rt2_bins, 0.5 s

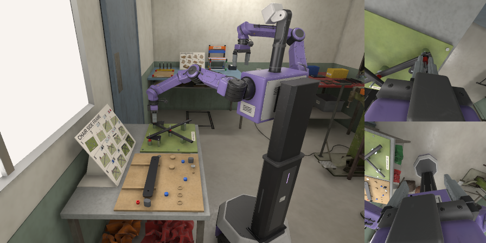R 356 -38 464, 0 0 -100, 0 -100 0, 94. L 584 500 73, 0 0 -100, 95 -32 0, 14. Base. Camera -743 992 702, 80 -43 -41, -47 -88 1

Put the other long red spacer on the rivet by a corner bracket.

0 128 128 128 128 128 128 0 120 132 154 128 128 128 254 128 128 128
